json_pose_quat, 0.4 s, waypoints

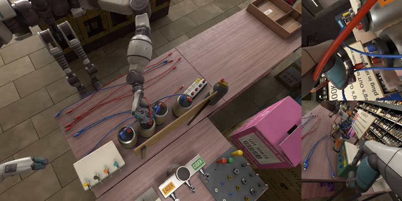R 909 -416 263, 10 22 -97, 40 88 24, 10, tips 24 36 133, 26 80 135, 8 54 93. L 1038 164 293, 96 25 -13, -27 96 -12, 0, tips 25 -47 133, 28 -65 136, 8 -56 78. Base. Camera 1241 -34 1184, -30 27 -91, 58 81 4
{"right": {"position": [0.909, -0.416, 0.263], "rotation": [0.026, 0.211, 0.970, 0.117], "gripper": 0.010, "thumb": [0.024, 0.036, 0.133], "index": [0.026, 0.080, 0.135], "middle": [0.008, 0.054, 0.093]}, "left": {"position": [1.038, 0.164, 0.293], "rotation": [0.659, -0.140, 0.737, 0.046], "gripper": 0.000, "thumb": [0.025, -0.047, 0.133], "index": [0.028, -0.065, 0.136], "middle": [0.008, -0.056, 0.078]}, "base": [0.000, 0.000, 0.000]}

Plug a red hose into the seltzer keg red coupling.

{"right": {"gripper": 0.011, "thumb": [0.024, 0.037, 0.133], "index": [0.026, 0.081, 0.135]}, "left": {"position": [1.045, 0.164, 0.295], "rotation": [0.658, -0.206, 0.720, 0.076], "thumb": [0.026, -0.057, 0.129], "index": [0.029, -0.055, 0.130], "middle": [0.008, -0.056, 0.079]}}
